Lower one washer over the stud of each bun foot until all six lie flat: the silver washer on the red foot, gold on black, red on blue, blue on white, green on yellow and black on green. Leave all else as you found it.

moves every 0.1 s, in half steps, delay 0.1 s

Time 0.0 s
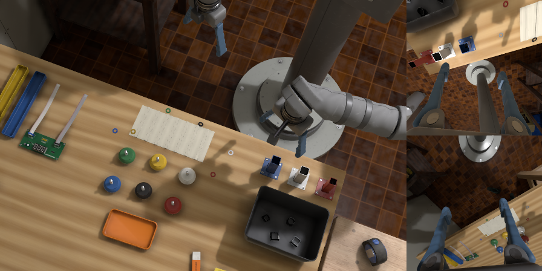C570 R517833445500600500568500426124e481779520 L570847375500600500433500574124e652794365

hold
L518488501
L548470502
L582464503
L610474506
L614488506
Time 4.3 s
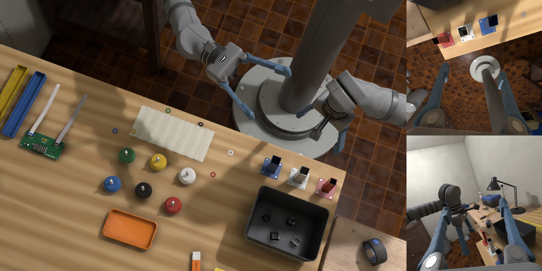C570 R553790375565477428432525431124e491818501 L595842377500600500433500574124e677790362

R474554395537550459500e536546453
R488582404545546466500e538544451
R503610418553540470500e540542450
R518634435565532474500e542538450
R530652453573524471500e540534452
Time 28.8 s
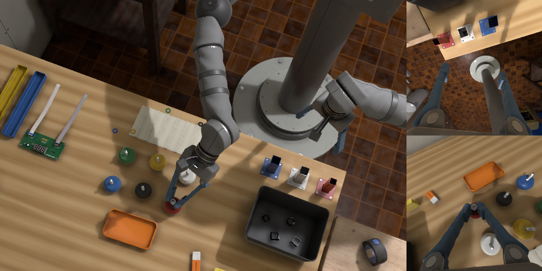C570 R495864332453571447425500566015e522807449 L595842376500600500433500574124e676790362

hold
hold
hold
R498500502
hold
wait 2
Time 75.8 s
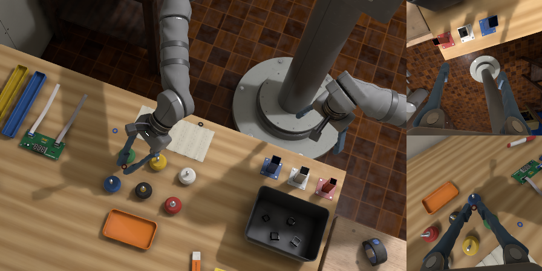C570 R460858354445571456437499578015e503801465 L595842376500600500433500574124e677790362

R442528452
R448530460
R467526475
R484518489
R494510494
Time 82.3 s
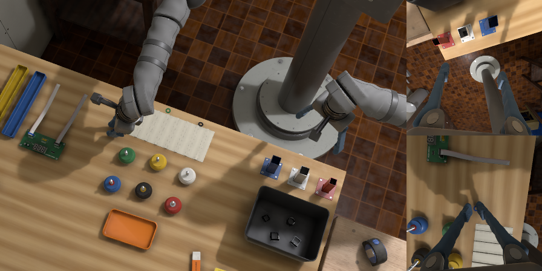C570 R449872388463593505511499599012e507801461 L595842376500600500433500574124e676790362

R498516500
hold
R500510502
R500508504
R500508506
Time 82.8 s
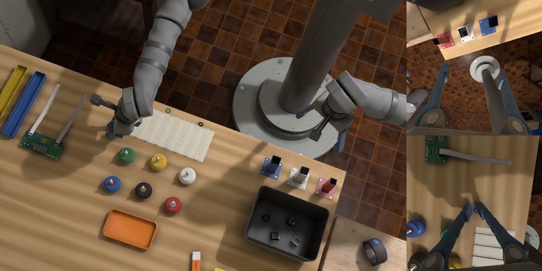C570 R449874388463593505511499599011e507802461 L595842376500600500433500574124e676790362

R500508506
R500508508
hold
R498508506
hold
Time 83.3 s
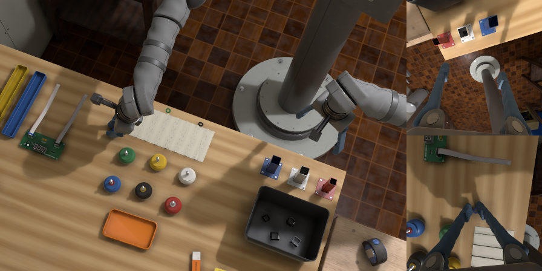C570 R449874389463593504511500599012e505802463 L595842376500600500433500574124e676790362

hold
hold
R498506504500500500494
R498506504500500500494
R498506504500500500494
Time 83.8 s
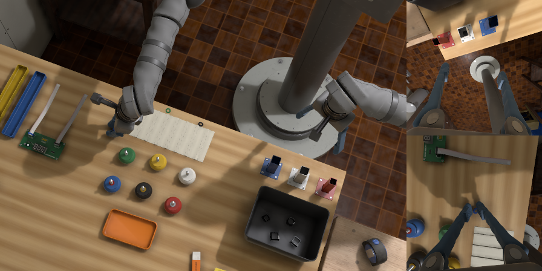C570 R449874389463593504511500599012e505802463 L595842376500600500433500574124e676790362

hold
R498506502500500500490
hold
hold
hold
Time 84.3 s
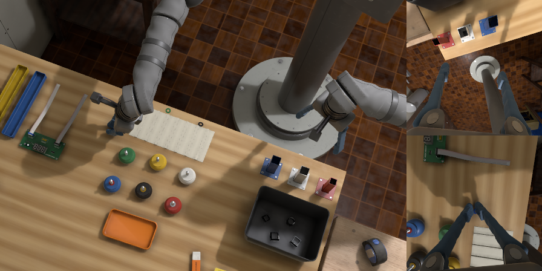C570 R449873390463593504511500599002e505802463 L595842376500600500433500574124e676790362

R500508500
R502504502
hold
R502502500
hold
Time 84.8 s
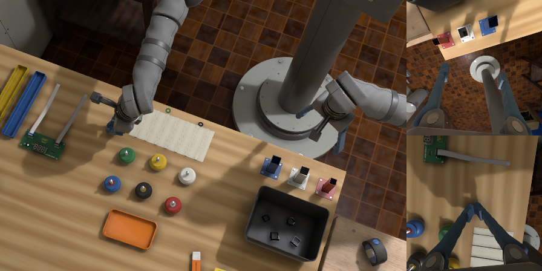C570 R449874390463593504511500599001e504802464 L595842376500600500433500574124e676790362

hold
hold
R510488500500506500500
R522478499500512500500
R546474496502524500500
R570480493502532500500
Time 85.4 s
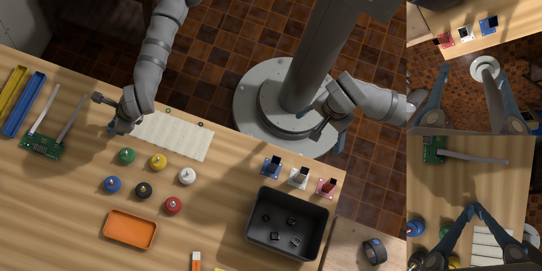C570 R451872389463593505514500599001e504801464 L595842376500600500433500574124e677790362

R580492493502534500500
R574500493502530500500
R552508498502522500500
R532512499500516500500
R518512499
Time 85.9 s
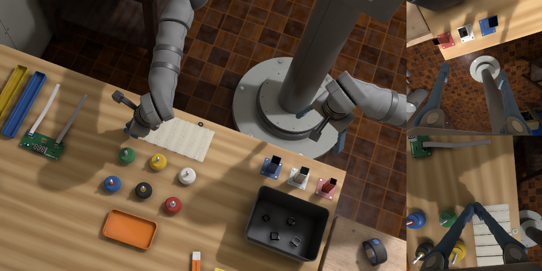C570 R464871388464592513534500594001e508802460 L595842376500600500433500574124e676790362

R508510500500504498500
hold
R500502500500500500510
R500500500500500500504
R500500500500500500517
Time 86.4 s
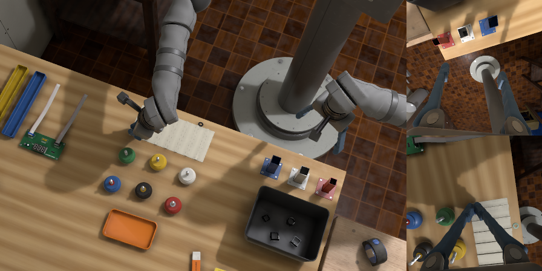C570 R466872388465593514536500593001e508803460 L595842376500600500433500574124e676790362

R500496500
R500492500
R500484500492508496500
R500478498484520493500
R500478498470536487500e459486542
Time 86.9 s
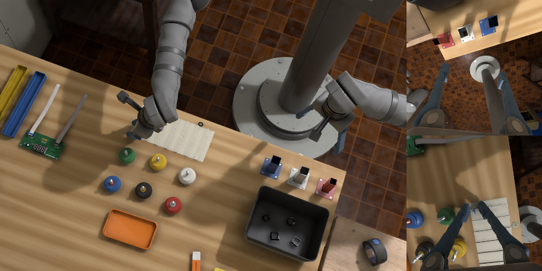C570 R466871388467594512540502592023e506802461 L595842376500600500433500574124e676790362

R504482496457550482500
R504486496447562478500
R504488496443568474500
R506490498439570472500
R506492500439572470500
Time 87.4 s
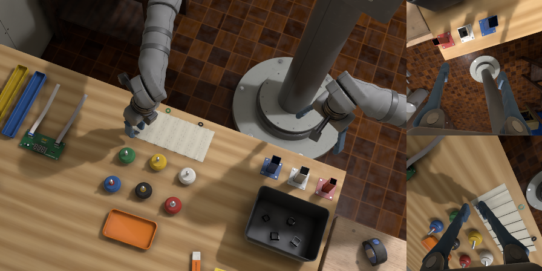C570 R466868387481598489574522564023e496802476 L595842376500600500433500574124e677790362

R506492502437572470500
R506494504437572470500
R506498504437572472500
R504500504439570472500
R504500504439570472500
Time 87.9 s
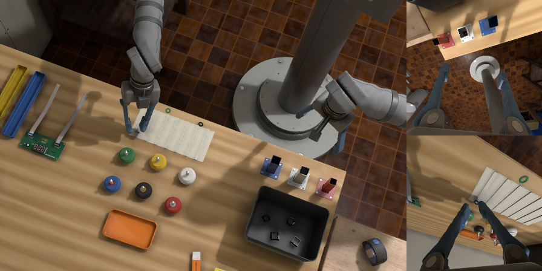C570 R468867388485588456597521509023e488809500 L595842376500600500433500574124e677790362

R504500504441566474500
R504500504447558476500
R504500504455548482500
R502498502470532487500
hold
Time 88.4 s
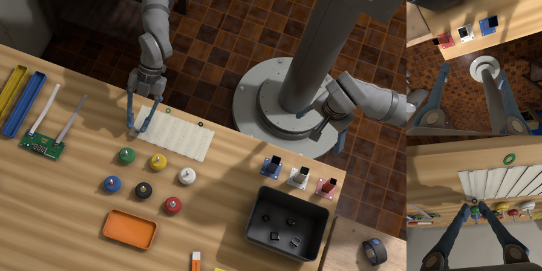C570 R468867388475572436594502466023e488817514 L595842376500600500433500574124e677790362

hold
hold
hold
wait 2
R498516490
R495528482
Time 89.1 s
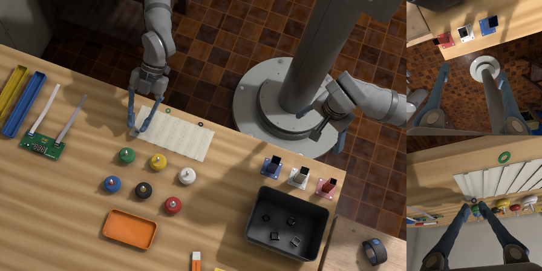C570 R468867388474571434593500464023e489818515 L595842376500600500433500574124e676790362

R495534480
R495528486
hold
hold
hold
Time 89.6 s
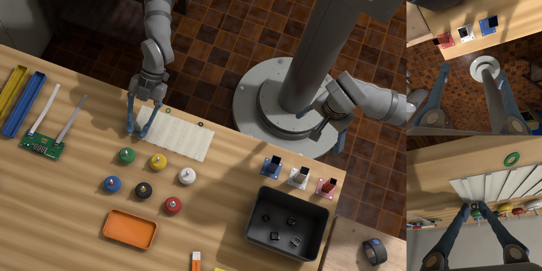C570 R468872385474571434593500464023e490820512 L595842376500600500433500574124e676790362

hold
R500500500500500500488
hold
hold
hold
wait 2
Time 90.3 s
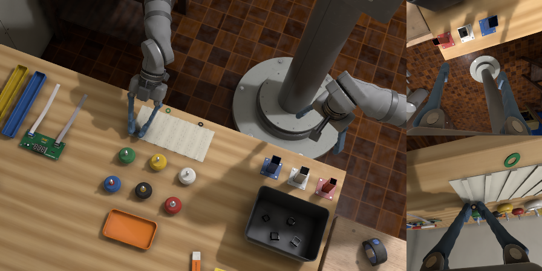C570 R468872385474571434593500464015e490820512 L595842376500600500433500574124e676790362

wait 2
R500494500e496490498
R500484500502498502500
R500466500508492512500
R500450500517482523500
R504430498528466541500
R510420494538454557500
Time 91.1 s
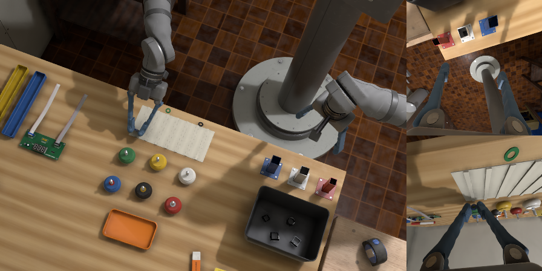C570 R468867386473572436595509469015e488815510 L595842376500600500433500574124e676790362

R533428481547444568500
R559446466553438576500
R578468455555436580500
R588484449555434580500
R594494445557434578500
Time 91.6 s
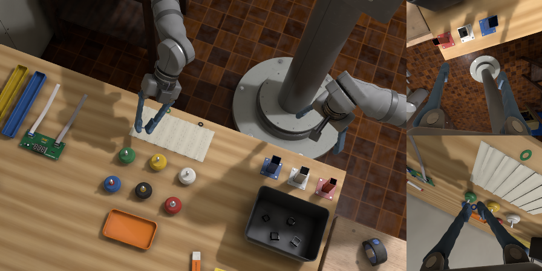C570 R477855380460575447581556518015e489808495 L595842376500600500433500574124e676789362

R594498445561434572500e544474380
R596498444568432564500
R596498446576432557500
R598500446582434553500
R598500446582434551500
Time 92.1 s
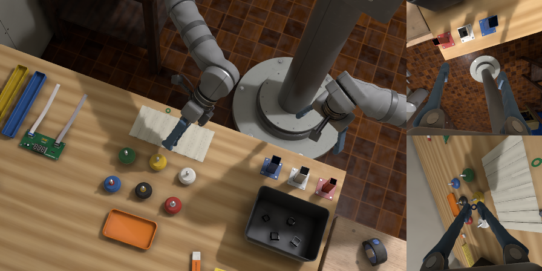C570 R496855369447574459528561574015e500802470 L595842376500600500433500574124e676789362

R596500448582436549500
R590500451578438547500
R577510459570446541500
R559516468555456534500
R535516481535472523500
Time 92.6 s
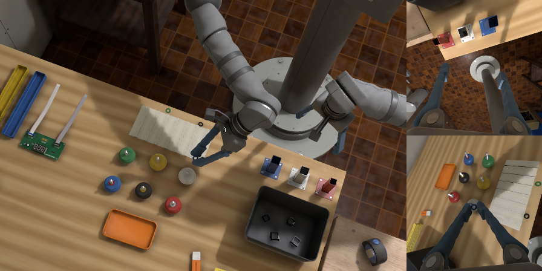C570 R513856359436573476478513597015e520798448 L595842376500600500433500574124e676789362

R518510491518484511500
hold
hold
hold
hold
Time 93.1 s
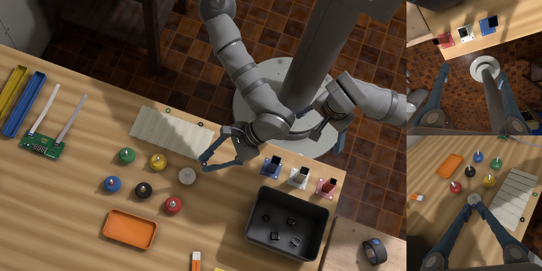C570 R517858357433571478468499595015e523799446 L595842376500600500433500574124e676790362

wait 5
R470508489
R441518478
R427526475
R439530478
R462526487
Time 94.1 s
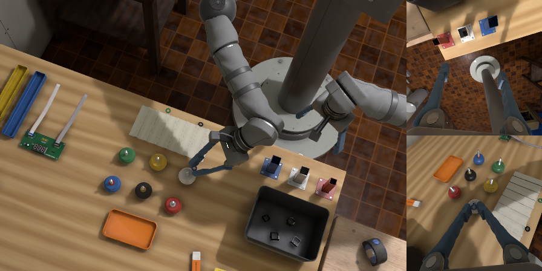C570 R507861354433571479468499595015e524800446 L595842376500600500433500574124e676790362

R480520493
hold
hold
hold
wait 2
R500502500
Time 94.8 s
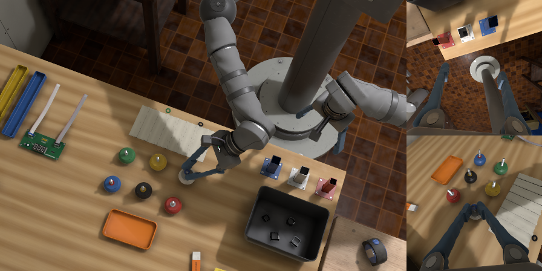C570 R505863353433571478468499595015e524801446 L595842376500600500433500574124e676790362

R500504500
hold
R502504502
hold
R502502500
hold
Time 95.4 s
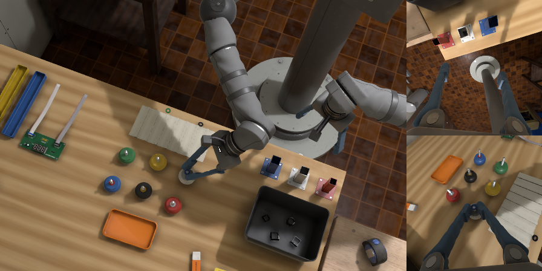C570 R505864353433571478468499595015e524802446 L595842376500600500433500574124e676790362

hold
hold
hold
R498500498
R498500500
R498500502
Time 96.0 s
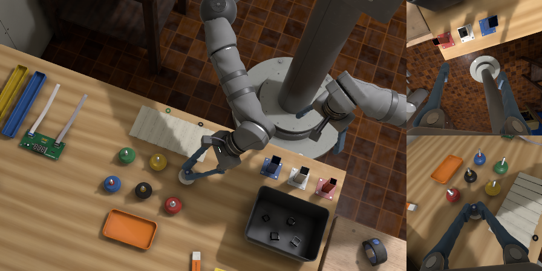C570 R505864353433571478468499595015e524802446 L595842376500600500433500574124e676790362

hold
R500500502
R502500500
R502500498
hold
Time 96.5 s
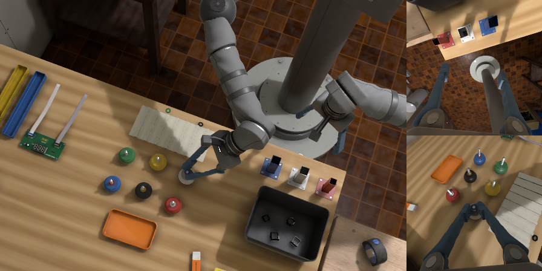C570 R505864353433571478468499595015e524802446 L595842376500600500433500574124e676790362

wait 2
R500502500
hold
R500504500
hold
R500508500
R498510500
hold
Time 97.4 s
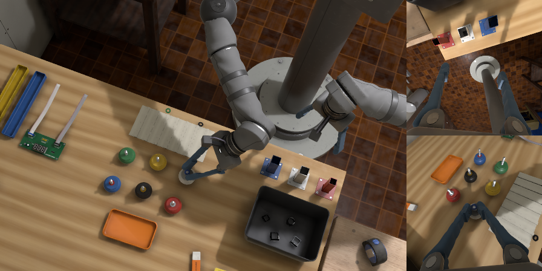C570 R505864353433571478468499595015e524802446 L595842376500600500433500574124e676790362

hold
hold
hold
R500502500500500500510
hold
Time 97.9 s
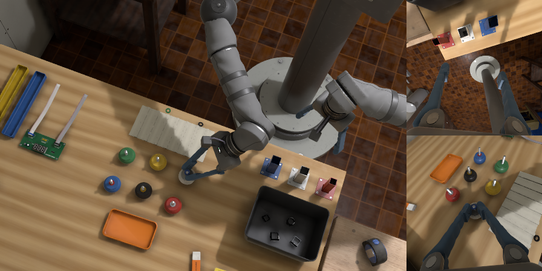C570 R505865353433571478468499595015e525802446 L595842376500600500433500574124e676790362

hold
hold
hold
hold
R500498500
R500492500
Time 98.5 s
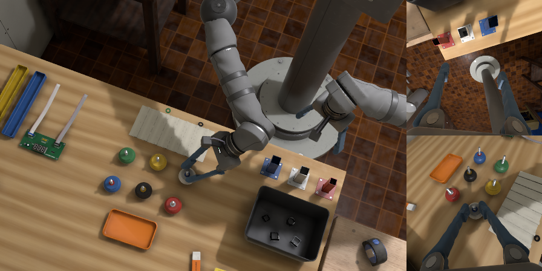C570 R505865353433571478468499595025e525802446 L595842376500600500433500574124e676790362

R498480502
R496456512496502496500e474472511
R491438524492506492500
R486442543477518479500
R480462561463530463487
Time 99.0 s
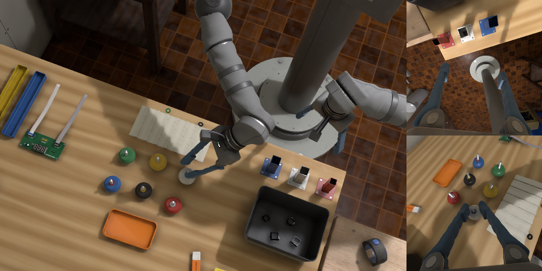C570 R504857356435572476471505595025e518798450 L595842376500600500433500574124e677790362

R473482579446544448500
R467492595434554436500
R464496605427560431500
R462498609427562427500
R462498611437566424500
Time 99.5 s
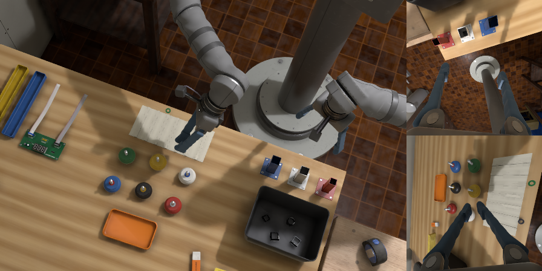C570 R498855375456581460515550585012e495801478 L595842376500600500433500574124e677790362

R464500613451570420500
R464500613467574413500e450498652
R466506611479576409500
R472526597486576404500
R479550579489572406500
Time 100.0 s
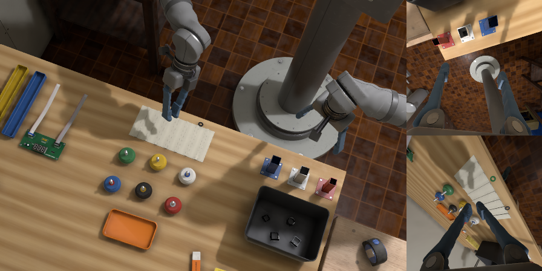C570 R491856397484587454579539548012e484802508 L595842376500600500433500574124e677790362

R486564551491564416500
R493564526492552432500
R496546508494534456500
hold
R500510500
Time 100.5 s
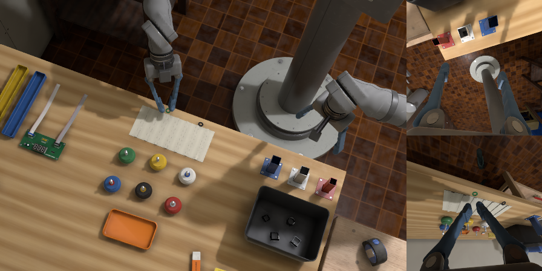C570 R490867403507587451599501516012e485807519 L595842376500600500433500574124e677790362

R500502500500502498500
hold
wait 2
R502514500
R504526502
R504532502
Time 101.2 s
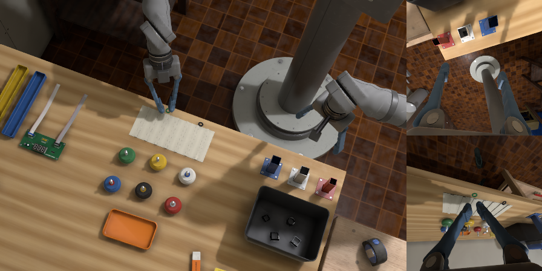C570 R490868403507587451599500515012e485808519 L595842376500600500433500574124e676790362

R502530500
R500526500
R500524500
hold
hold
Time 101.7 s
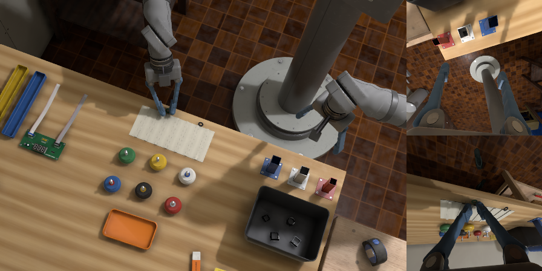C570 R490874403508587451599500515012e485810518 L595842376500600500433500574124e676790362

R500506502
R502506502
R504506502
R504506502
R504506502
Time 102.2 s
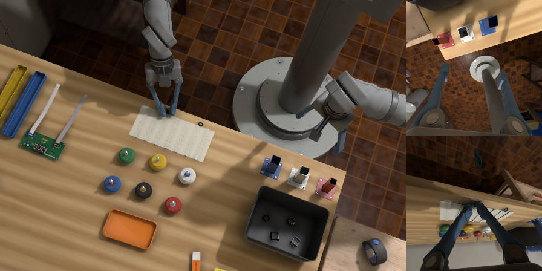C570 R491874403508587451599500515012e485810519 L595842376500600500433500574124e676790362

R504506502
hold
hold
hold
R504504502502500500494
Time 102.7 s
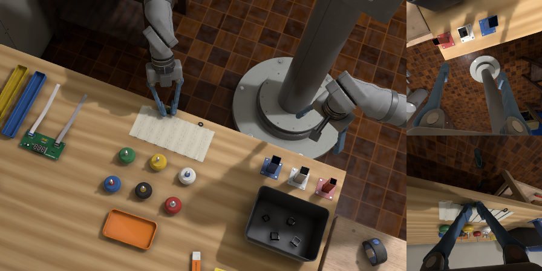C570 R491874403507587451599501515012e485810519 L595842376500600500433500574124e676790362

R504504502502500500494
R504504502500500500494
R502504502500500498500
hold
hold
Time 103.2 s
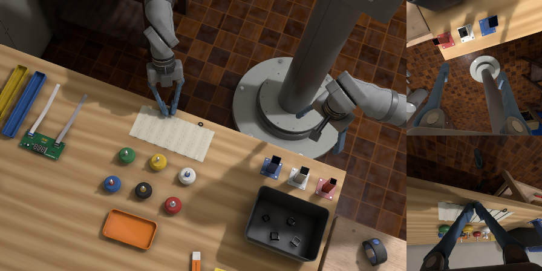C570 R492874403507587451599500515001e485810519 L595842376500600500433500574124e676790362

hold
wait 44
R500498500
R500496500
hold
hold
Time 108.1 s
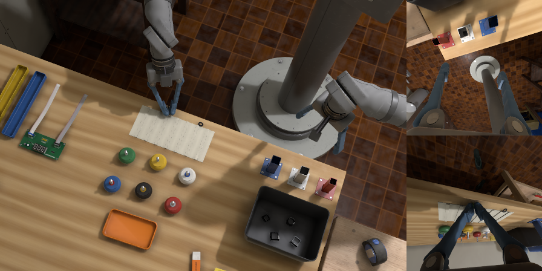C570 R492874403508587451599500515001e485810519 L595842376500600500433500574124e676790362

hold
hold
R500492500500486500500
R502486498500468500500
R502482492500446500500
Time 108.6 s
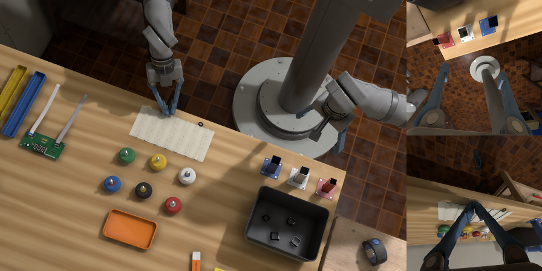C570 R492873403511587452598500521001e485809518 L595842376500600500433500574124e676790362

R504484488500428500500
R503488482500414500500
R505492478500406500500
R505496476498404498500
R507502480498408498500
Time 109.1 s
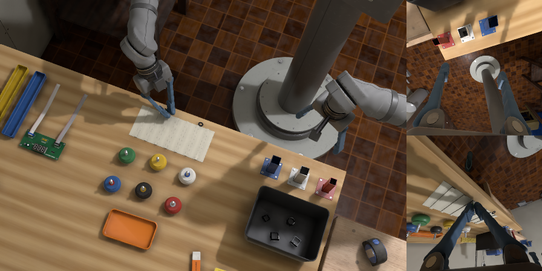C570 R492871400535587466571499571001e487810504 L595842376500600500433500574124e676789362

R505508486498420498500
R504510492500438500500
R502510496500462502500
hold
R500504500
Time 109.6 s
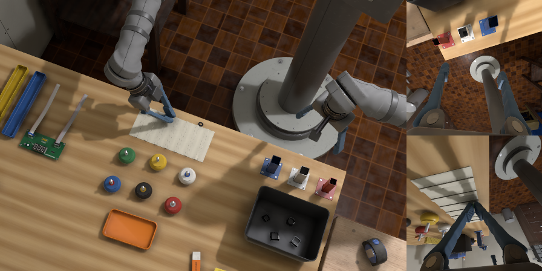C570 R493872398547587482537500593001e492810488 L595842376500600500433500574124e676789362

R500502500500498500504
R500502500
R500500500500500500517
R500496500
R500494498
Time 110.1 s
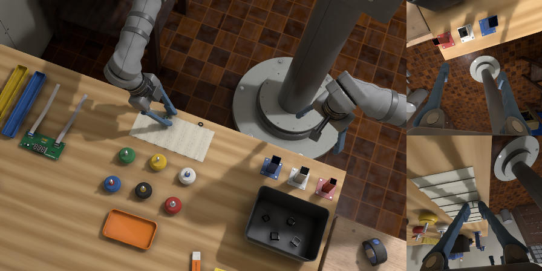C570 R493872398547587482536500593023e492810488 L595842376500600500433500574124e676790362

R500482498498510500500
R500474498496520498500
R498474498494540496500
R496480498492556496500
R496484496488570494500e472504603
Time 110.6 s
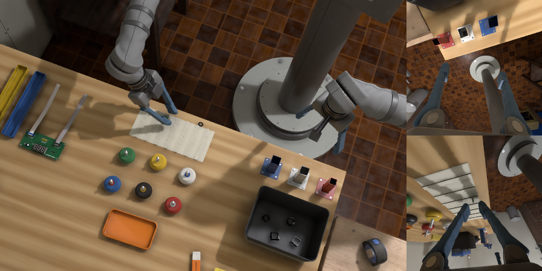C570 R493869398543586472553502585023e489810496 L595842376500600500433500574124e677790362

R496486498486576495500
R496488500484580495500
R496492504486580493500
R496494506484580493500
R496496506484580493500
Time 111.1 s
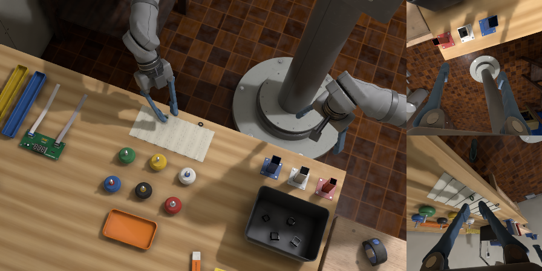C570 R491867398522581445589505544023e486810516 L595842376500600500433500574124e677790362

R496500508484582493500
R498500508484582493500
R498500508484580495500
R496502508486578495500
R494500508486570495500
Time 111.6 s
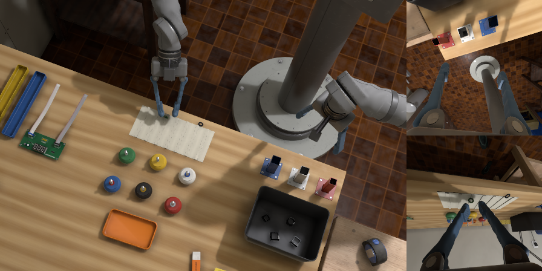C570 R491867400491574434599503490023e487813525 L595842376500600500433500574124e677790362

R494500506488558496500
R496498504492538498500
hold
hold
hold
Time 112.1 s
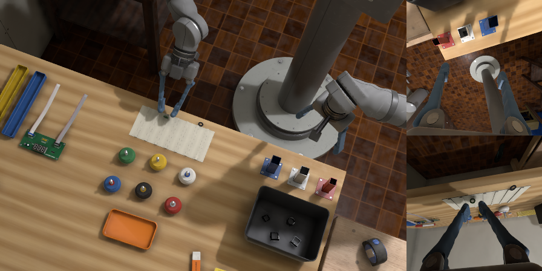C570 R490867400474571434593501464023e488818525 L595842376500600500433500574124e676790362

hold
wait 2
R494516492
R489528484
R489534482
R494526488
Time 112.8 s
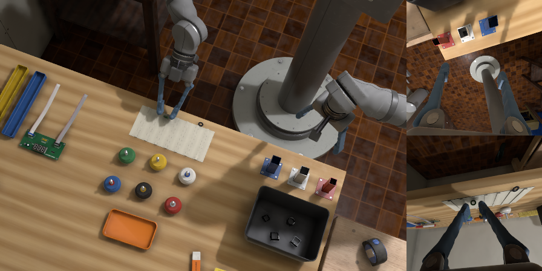C570 R489870399474571435593501464023e489819523 L595842376500600500433500574124e676789362

R496516494
hold
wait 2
R500500500500500500488
hold
hold
